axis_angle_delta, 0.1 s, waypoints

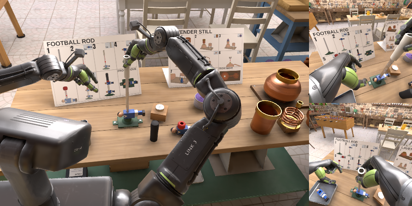R 568 -180 1094, -3 54 -84, 100 8 2, 3, tips 16 37 124, 16 65 124, 7 45 63, -10 43 56, -22 42 51. L 561 -59 1000, 3 -59 -81, -100 -8 2, 25, tips 15 -19 124, 15 -75 125, 6 -44 74, -10 -40 66, -22 -39 60. Base. Camera -266 -178 1609, 76 -11 -65, -9 -99 6

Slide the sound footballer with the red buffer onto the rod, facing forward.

right position: 0.0 0.0 -4.0; gripper: 0.0; thumb: 0.2 1.1 -0.4; index: 0.1 -1.0 -0.3; middle: 0.0 0.0 0.1; ring: 0.0 0.0 0.0; little: 0.0 0.0 0.0
left position: 0.1 0.0 -0.1; thumb: 0.0 0.1 0.0; index: 0.0 0.0 0.0; middle: 0.0 0.0 0.0; ring: 0.0 0.0 0.0; little: 0.0 0.0 0.0
base: 0.0 -0.1 -0.1
